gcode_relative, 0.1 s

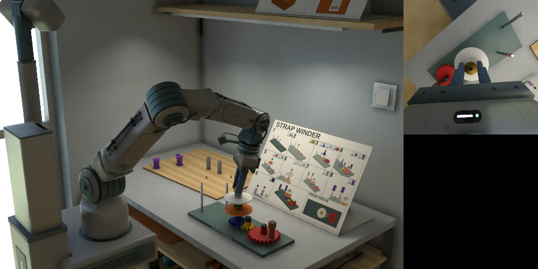R 421 -210 146, -21 11 -97, 50 87 -1, 27. Base. Camera -577 -1307 793, 59 75 -30, 79 -62 -1

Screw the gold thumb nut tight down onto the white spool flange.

G91 G1 X0.3 Y0.3 Z0.0 A0.0 B0.0 C-12.6 S22.5
